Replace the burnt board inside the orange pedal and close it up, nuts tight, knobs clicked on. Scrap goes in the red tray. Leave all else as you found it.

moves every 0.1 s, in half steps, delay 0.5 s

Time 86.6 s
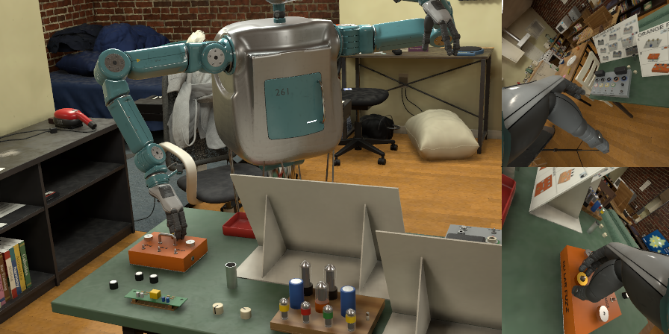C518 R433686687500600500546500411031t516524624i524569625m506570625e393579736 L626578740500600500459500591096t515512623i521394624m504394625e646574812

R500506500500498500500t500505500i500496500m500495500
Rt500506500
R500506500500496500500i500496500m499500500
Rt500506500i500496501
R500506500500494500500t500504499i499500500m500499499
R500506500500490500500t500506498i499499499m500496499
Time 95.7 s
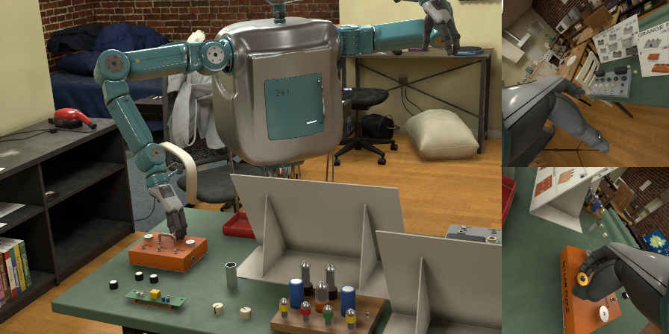C518 R434686687500600500547500412030t515525624i524570625m507569625e393579736 L626578740500600500459500591096t515512623i521394624m504394625e646574811

R500506500498478499500t499506500
R501506498498464499500t499502499m500498500
R500506500499458502500t499506498i499497500m500495499
R500506500500456500500t499510497i499494499m499493498e495524513 Le501496503
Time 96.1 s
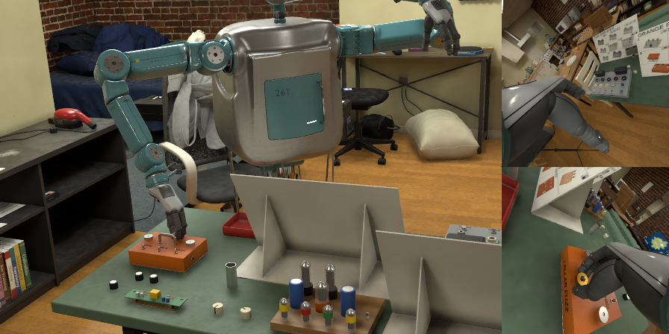C518 R434686687500600501549500413026t515526625i524565625m507567625e393579736 L626578740500600500459500591096t515512623i521394624m504394625e646574811

R499506502501446498500t500511497i499494499
R500506500499418497500
R500506500499402497500e522522460
R500506500500398500500t498509498e529524447 Le501502498
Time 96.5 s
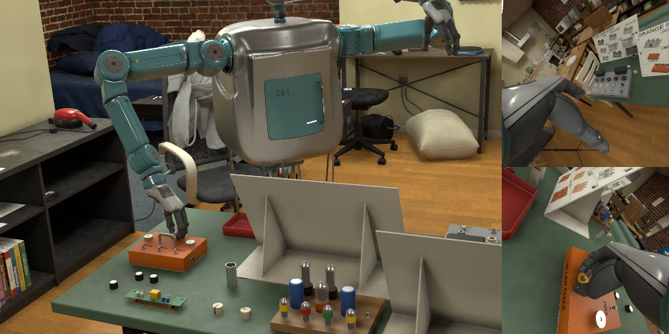C518 R433686687499600500567501426022t517530624i524566625m507567625e392580738 L626578740500600500459500591096t515512623i521394624m504394625e646575811

R500506500500398500500e538524439
R500506500501398503500
R501506498501396503500
R501506498502396501500
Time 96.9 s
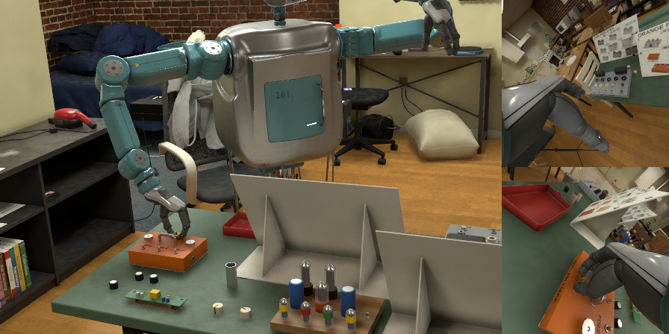C518 R433686687500600500595500469018t518532624i523564625m506565625e393584734 L626578740500600500459500591096t515512623i521394624m504394625e646573812

R503506499502396501500e555520441
R502506501500396500500
R502506501500396500500t495509497m501497499
R502506501502398501500e546504461
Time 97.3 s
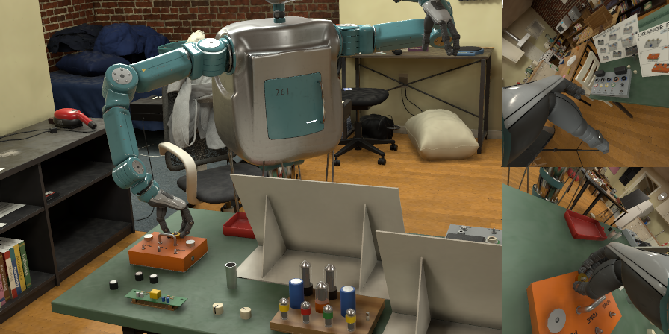C518 R433686687500600500594500533018t518531624i523564625m506565625e399588725 L626578740500600500459500591096t515512623i521394624m504394625e646574812

R502506501502412501500
R502504501502450501500
hold
hold
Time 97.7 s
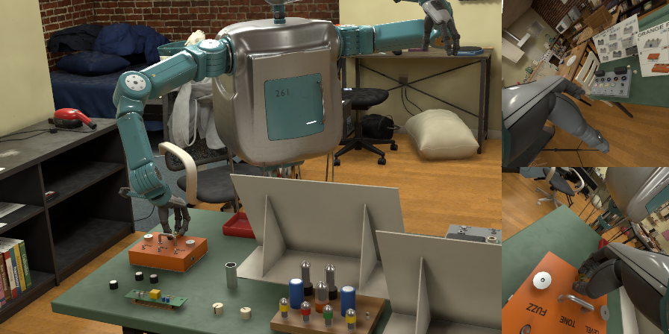C518 R433686686500600499538501593018t519531624i523563625m506564624e411592712 L626578740500600500459500591096t515512623i521394624m504394625e646574811

hold
Rt497506499i500499500m500498500
R503502504502502501500t500501500i500499500m500499500
R503496504502506501500t500499500i500501500m500501500
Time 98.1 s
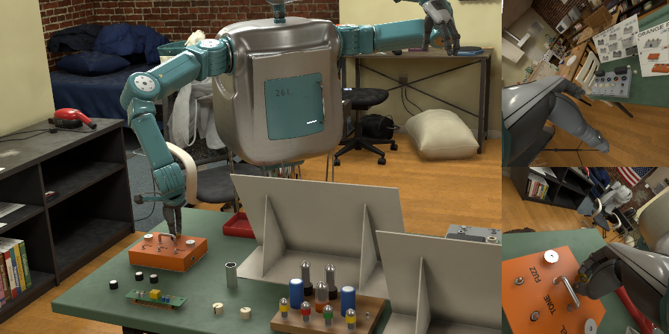C518 R433686686500600500499500600018t518531624i523563625m507564624e416592709 L626578740500600500459500591096t515512623i521394624m504394625e646574811

R501490503500512500500t500499500i500502500m500502500
R499484502500522500500t499499500i500503500m500503500
R497482501500538500500t499499500i500503500m500503500
R497490501500564500500
R497498501500588500500t498497500i500502500m500502500e467494527
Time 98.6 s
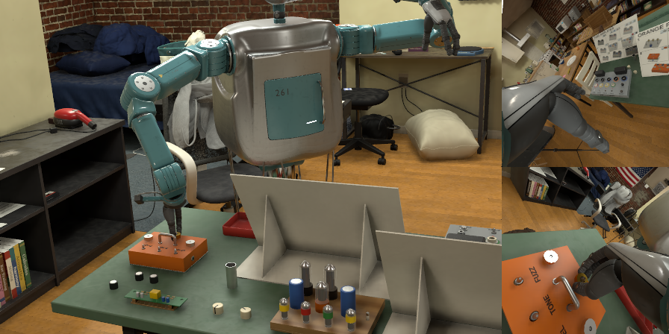C518 R433686686500600500501500600021t519529624i524564625m507564625e416592709 L626578740500600500459500591096t515512623i521394624m504394625e646574811

R497500501500600500500i500502501
R500498500500602500500
R499500502501602498500t498498500i500501500
R499500502501602498500i500501500m500501501
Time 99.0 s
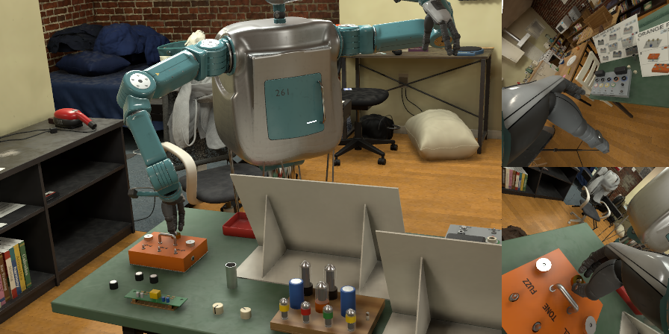C518 R434683687500600500523500597025t518527624i524567625m507568625e413591711 L626578740500600500459500591096t515512623i521394624m504394625e646574811

R499500502498602499500t499499500
R499500502498600499500
R499498502498600499500
R501498503500596500500
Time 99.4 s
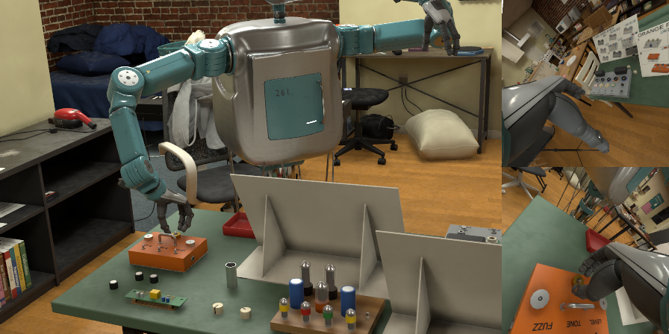C518 R433683687500600500587500549029t516525624i524569626m507569625e402588722 L626578740500600500459500591096t515512623i521394624m504394625e646574811

R502498501498566499500
R502500501498530499500
R502500501500512500500
R500500500500510500500
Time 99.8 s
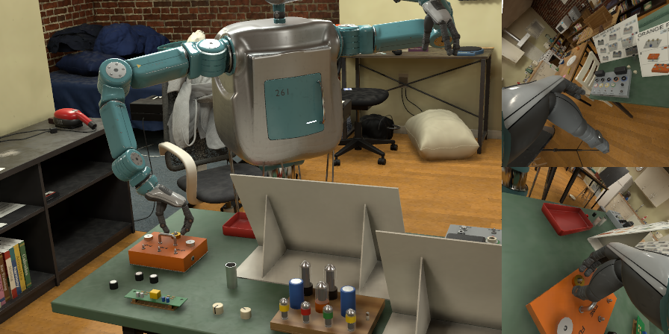C518 R433683687500600500599500485031t515524624i524570626m507570626e395585732 L626578740500600500459500591096t515512623i521394624m504394625e646574811

R500500500500510500500
R500500500500510500500
R500500500500512500500
R500500500500512500500
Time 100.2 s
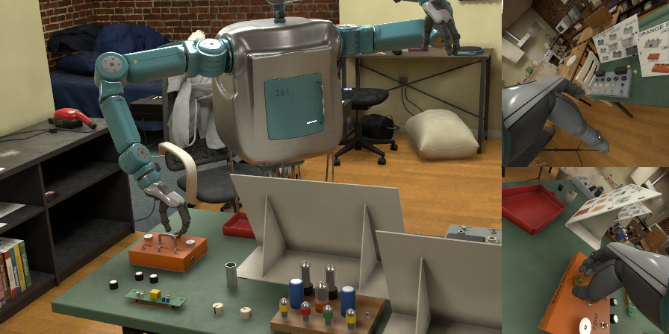C518 R433683687500600500584500446031t515524624i524570626m507570626e391581739 L626578740500600500459500591096t515512623i521394624m504394625e646574811

R502500501500510500500
R499500502500510500500
R500500500500512500500
R502500501500512500500
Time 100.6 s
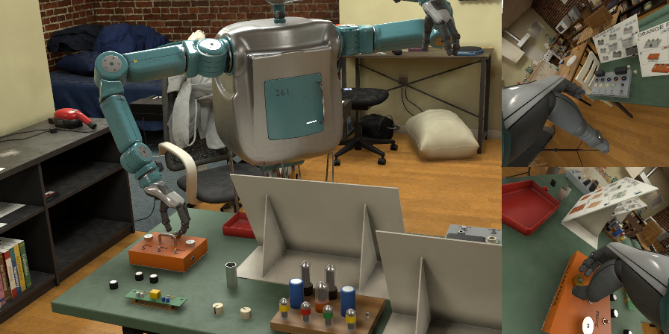C518 R433683687500600500579500439031t515524624i524570626m507570626e391581740 L626578740500600500459500591096t515512623i521394624m504394625e646574811

R500500500500510500500
R498500499500510500500
R500500500500510500500
R500500500500512500500
